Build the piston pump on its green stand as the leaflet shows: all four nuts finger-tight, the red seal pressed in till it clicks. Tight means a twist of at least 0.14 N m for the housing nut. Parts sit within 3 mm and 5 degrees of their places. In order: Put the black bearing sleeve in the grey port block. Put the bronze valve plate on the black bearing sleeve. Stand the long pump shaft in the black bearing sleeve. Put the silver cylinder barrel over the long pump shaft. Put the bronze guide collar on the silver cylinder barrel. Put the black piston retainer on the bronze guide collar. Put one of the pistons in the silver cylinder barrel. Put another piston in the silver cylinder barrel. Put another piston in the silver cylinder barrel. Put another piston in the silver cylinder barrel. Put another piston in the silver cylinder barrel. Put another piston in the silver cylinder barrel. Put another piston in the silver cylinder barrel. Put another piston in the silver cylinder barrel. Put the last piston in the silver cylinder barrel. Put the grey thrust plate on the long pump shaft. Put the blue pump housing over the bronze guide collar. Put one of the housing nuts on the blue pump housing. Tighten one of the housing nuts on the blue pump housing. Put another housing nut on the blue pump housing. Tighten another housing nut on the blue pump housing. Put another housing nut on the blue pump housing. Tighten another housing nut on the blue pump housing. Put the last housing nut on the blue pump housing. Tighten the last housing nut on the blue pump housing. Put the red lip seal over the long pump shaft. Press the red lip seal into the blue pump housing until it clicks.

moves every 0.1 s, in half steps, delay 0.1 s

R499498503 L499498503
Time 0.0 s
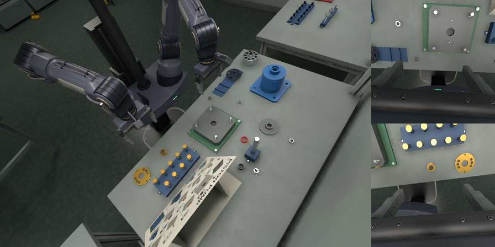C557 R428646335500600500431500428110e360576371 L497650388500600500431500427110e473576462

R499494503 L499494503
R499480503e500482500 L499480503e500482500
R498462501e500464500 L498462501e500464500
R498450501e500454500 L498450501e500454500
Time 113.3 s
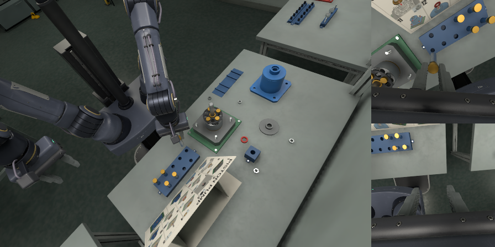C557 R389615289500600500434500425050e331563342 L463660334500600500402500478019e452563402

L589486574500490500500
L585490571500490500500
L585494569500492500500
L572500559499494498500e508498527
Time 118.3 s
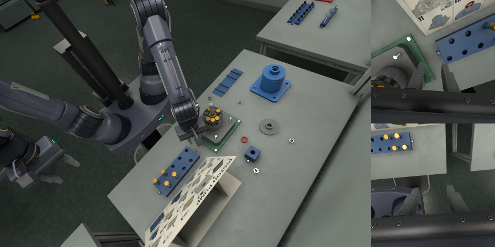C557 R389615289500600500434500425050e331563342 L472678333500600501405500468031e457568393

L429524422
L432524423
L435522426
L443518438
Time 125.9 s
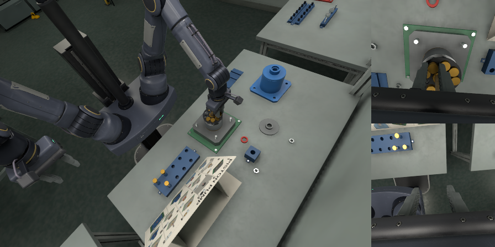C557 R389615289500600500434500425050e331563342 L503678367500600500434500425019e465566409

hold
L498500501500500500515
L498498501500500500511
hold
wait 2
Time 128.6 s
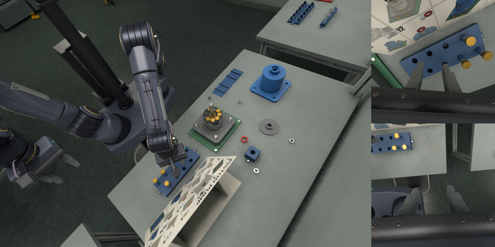C557 R389615289500600500434500425050e331563342 L449684311500600500403500475033e444578372

L432510488498514501500
L453506494498510501500
L471504498500506500500
L485502501
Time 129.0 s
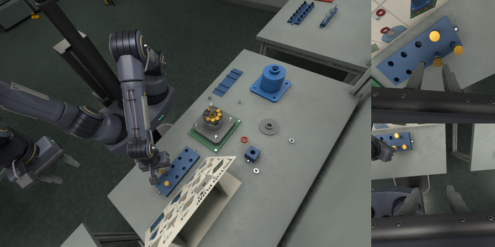C557 R389615289500600500434500425050e331563342 L435687309500600500401500484033e439579370

hold
hold
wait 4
L501498504
hold
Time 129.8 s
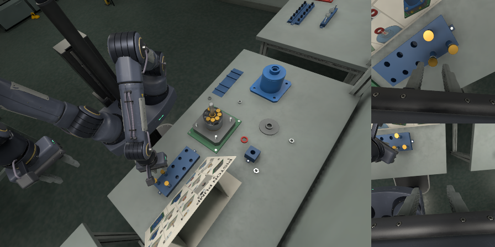C557 R389615289500600500434500425050e331563342 L434687308500600500401500484033e438579369

hold
L501498502
L501500502
L499518503
L499536504
L501536504
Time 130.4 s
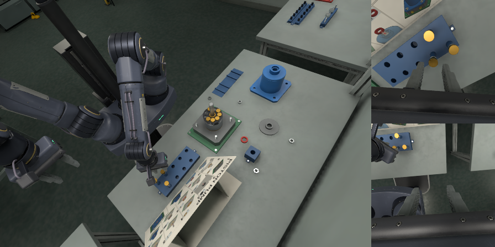C557 R389615289500600500434500425050e331563342 L435688308500600500401500484033e439580369

L501524504
hold
hold
hold
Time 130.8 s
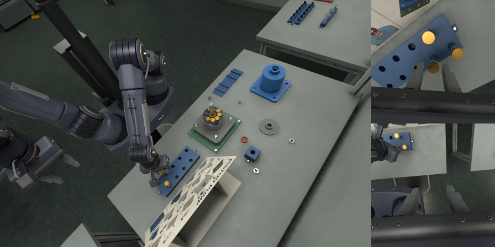C557 R389615289500600500434500425050e331563342 L435694309500600500401500484033e439582366

L501500502500500500476
hold
hold
L499498503
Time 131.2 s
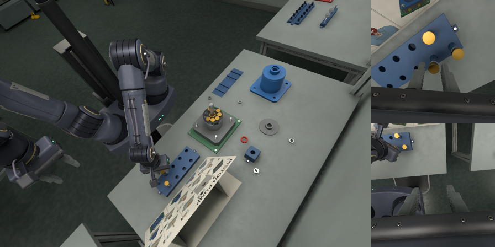C557 R389615289500600500434500425050e331563342 L435694309500600500401500484022e439582366

hold
hold
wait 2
L499464503
L501430502
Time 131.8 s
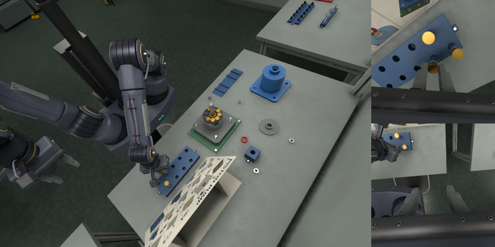C557 R389615289500600500434500425050e331563342 L435694309500600500401500484019e439582366

L502404506
L507400512
L522404530
L537420555
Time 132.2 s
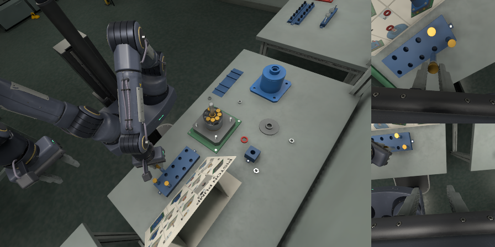C557 R389615289500600500434500425050e331563342 L436674310500600500401500484019e439574375

L552436573
L557450581
L560464584
L564470588
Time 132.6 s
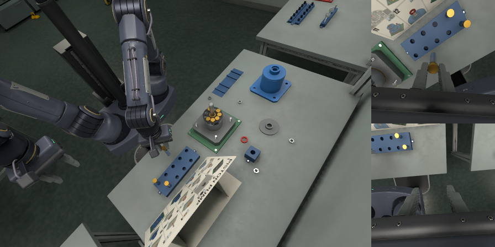C557 R389615289500600500434500425050e331563342 L447661325500600500401500484019e445565392

L564474588
L564476589
L562480590
L562484588
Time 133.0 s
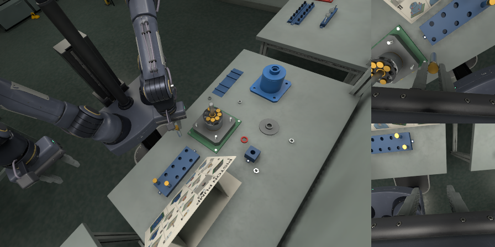C557 R389615289500600500434500425050e331563342 L460656344500600500401500484019e450560410

L566486587
L567488586
L570490583500500500500
L574494580
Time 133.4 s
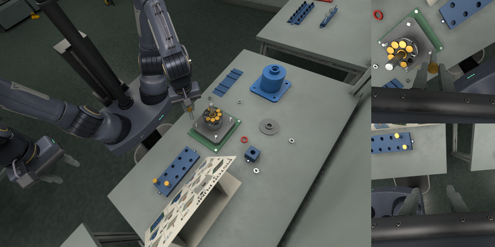C557 R389615289500600500434500425050e331563342 L474654362500600500401500484019e453559427

L577504572
L579512559
L572520535
L558526513
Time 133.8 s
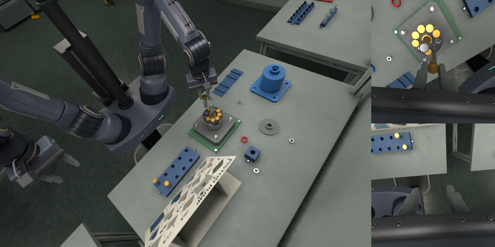C557 R389615289500600500434500425050e331563342 L491655376500600500401500484019e453560435

L537526497e514502463
L521518493
L507506495
hold
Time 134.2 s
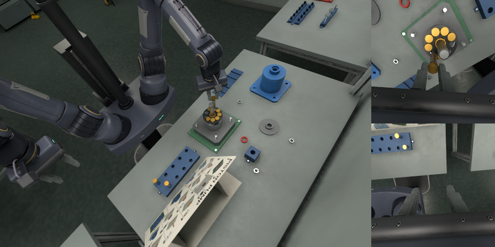C557 R389615289500600500434500425050e331563342 L498660376500600500401500484019e457560429

L498498501
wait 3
L498498501
hold
L496498501
hold
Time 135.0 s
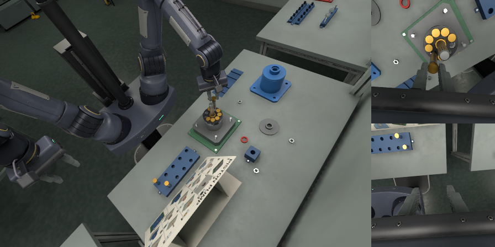C557 R389615289500600500434500425050e331563342 L498660376500600500401500484019e457561428

L498498501
hold
L499504503
L499514504
L499522504
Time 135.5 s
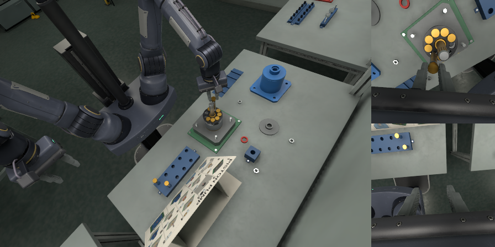C557 R389615289500600500434500425050e331563342 L498661376500600500401500484019e457561428

L497524503
L497534503
L498548501
L498552501
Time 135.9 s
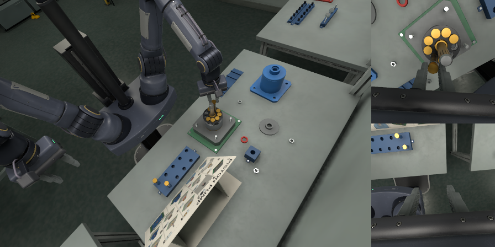C557 R389615289500600500434500425050e331563342 L498668376500600500401500484019e459561425

L498544501
L498532501
L496522501
L497512503
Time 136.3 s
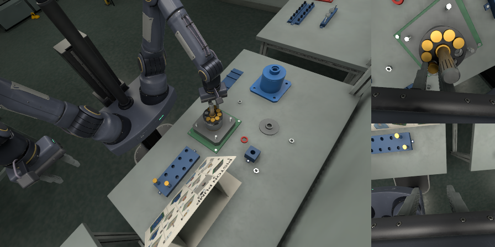C557 R389615289500600500434500425050e331563342 L498677376500600500401500484019e463563419

L499504503
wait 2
L498500501500500500514
L498500501500500500511
hold
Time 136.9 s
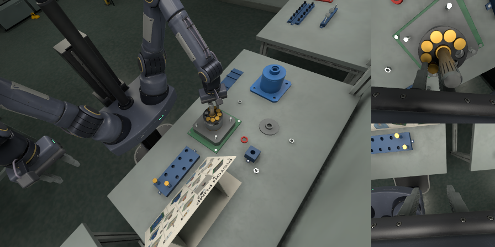C557 R389615289500600500434500425050e331563342 L498678376500600500401500484019e463563418

hold
hold
hold
hold
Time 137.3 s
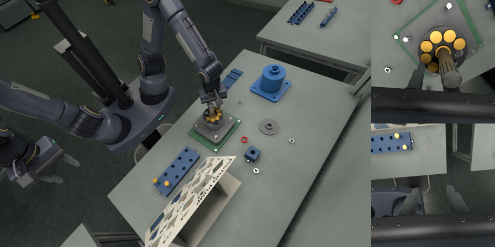C557 R389615289500600500434500425050e331563342 L498678376500600500401500484030e463563418

L499498503
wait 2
L499466503
L498430501500500500503
L498402501
L498392501
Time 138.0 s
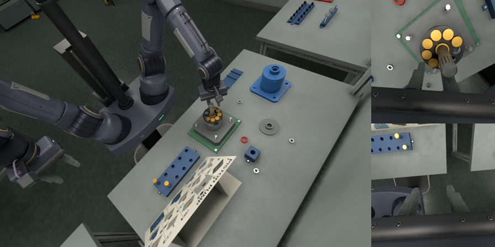C557 R389615289500600500434500425050e331563342 L498669376500600500401500484030e458561426

L493392492
L482404479
L463442452
L446490428
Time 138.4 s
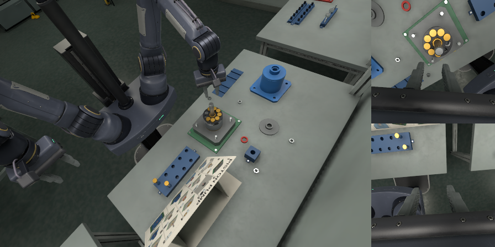C557 R389615289500600500434500425050e331563342 L496649374500600499401500484033e454560433

L438524416
L438540418
L437548419e495504421
L440546422
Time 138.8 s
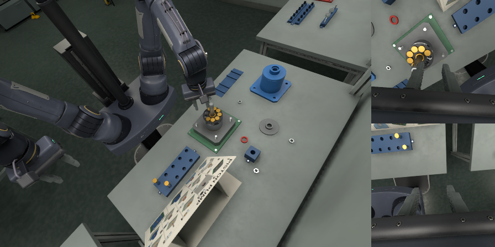C557 R389615289500600500434500425050e331563342 L484652357500600500401500484033e455560422

L437546419
L438546418
L440544422
L440544424
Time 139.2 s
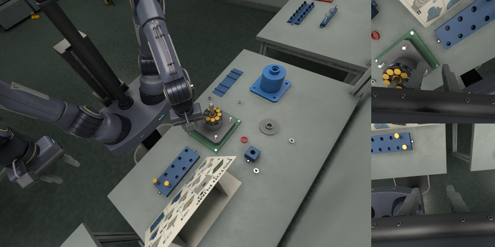C557 R389615289500600500434500425050e331563342 L471662339500600500401500484033e453563403

L440546422
L440546422
L439546420
L442544421
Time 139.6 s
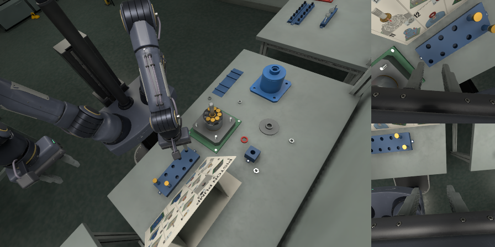C557 R389615289500600500434500425050e331563342 L459672322500600501401500484033e449569386

L440544424
L444542427
L452536437
L463528450
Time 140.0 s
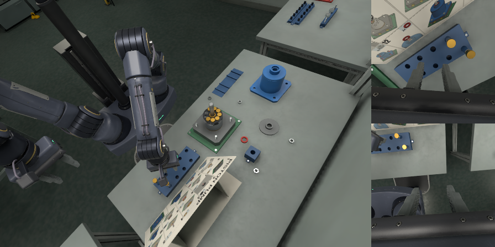C557 R389615289500600500434500425050e331563342 L446682305500600501401500484033e443580370

L473518465
L484510480
L493504492
L497502499
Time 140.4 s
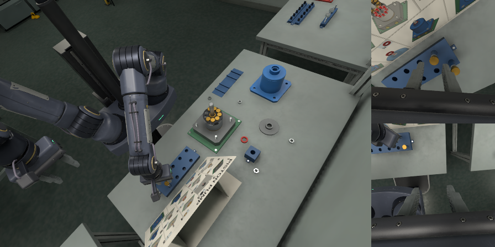C557 R389615289500600500434500425050e331563342 L440687296500600500401500484033e439587362

hold
hold
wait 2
L501498504
L504496505
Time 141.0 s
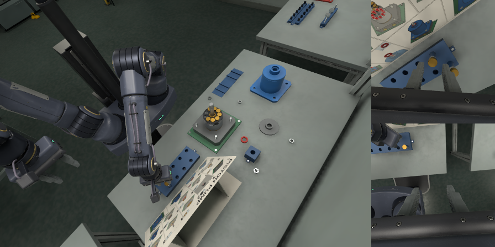C557 R389615289500600500434500425050e331563342 L440687295500600500401500484033e439587362

hold
hold
L499500503
hold
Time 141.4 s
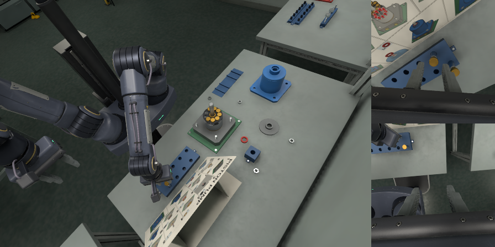C557 R389615289500600500434500425050e331563342 L440687296500600500401500484033e440586362

L499510503
L499528504
L499536504
L499532503
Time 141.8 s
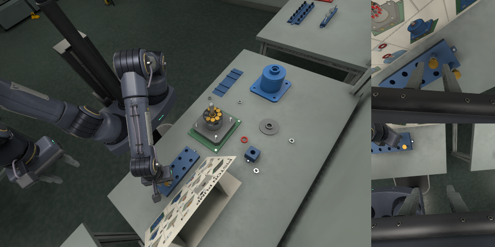C557 R389615289500600500434500425050e331563342 L440692296500600500401500484033e440589361

L499518503
L499506504
hold
hold
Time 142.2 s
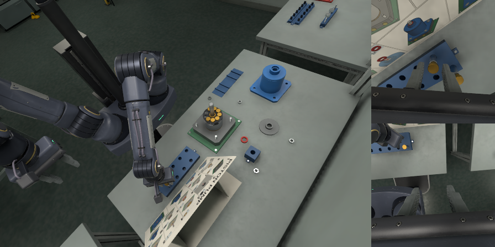C557 R389615289500600500434500425050e331563342 L440694296500600500401500484033e440590360

L500498500500500500476
hold
hold
L499498504
hold
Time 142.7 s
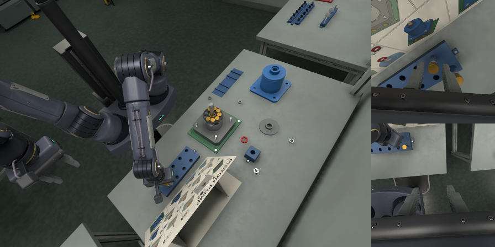C557 R389615289500600500434500425050e331563342 L440694296500600500401500484033e440590360

hold
hold
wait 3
L499464503
L501426502
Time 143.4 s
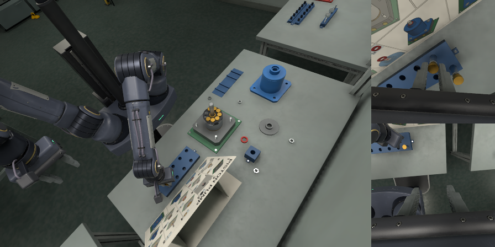C557 R389615289500600500434500425050e331563342 L440694296500600500401500484019e440590360

L501398504
L507394512
L521400535500496500500
L536416559500492500500e509442567
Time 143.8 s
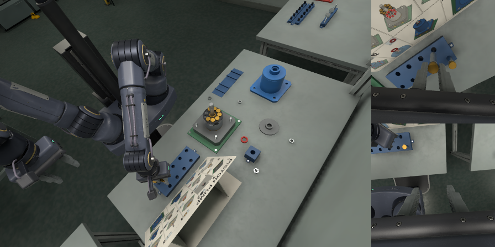C557 R389615289500600500434500425050e331563342 L440676297500600500401500484019e440582367

L548436580500490500500
L554454589500488500500
L560468595502488499500
L560478595502488499500
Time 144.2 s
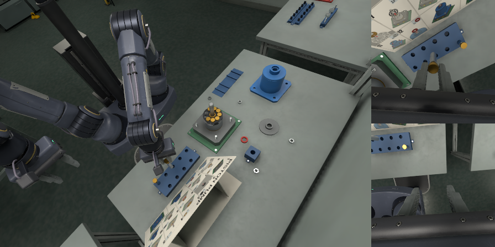C557 R389615289500600500434500425050e331563342 L450661312500600499403500477019e443569383

L563484596500488500500
L561488597500488500500
L561492599502488499500
L561492599502486499500
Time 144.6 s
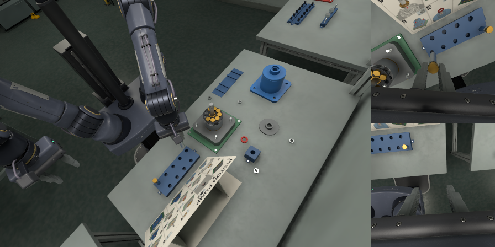C557 R389615289500600500434500425050e331563342 L465658335500600499405500468019e450561405

L561494597500488500500
L561496599500488500500
L557500594500488500500
L555502588502488499500
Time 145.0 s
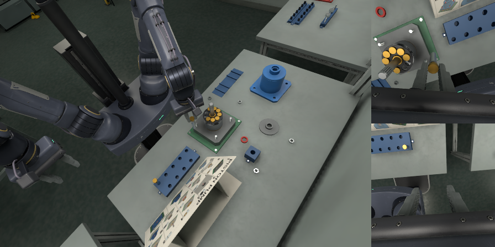C557 R389615289500600500434500425050e331563342 L476657353500600499408500460019e452559418

L548504578502490499500
L538508563502492499500
L525512540500494500500
L515512522
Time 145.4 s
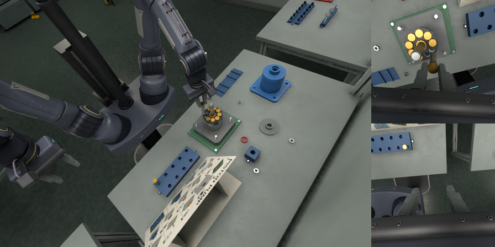C557 R389615289500600500434500425050e331563342 L486658370500600500412500453019e453559428

L506508511
hold
hold
hold
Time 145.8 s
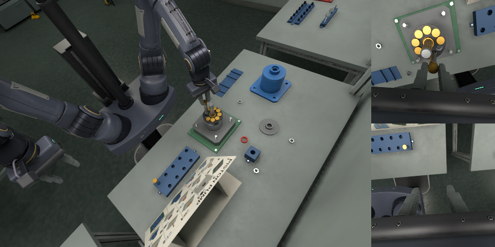C557 R389615289500600500434500425050e331563342 L489660373500600500412500452019e454559429

hold
hold
L496498501
L496500499
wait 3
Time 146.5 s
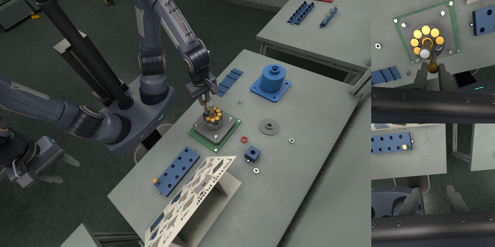C557 R389615289500600500434500425050e331563342 L488660372500600500412500452019e454559429

L499508504
L500518506
L501524504
L501528502
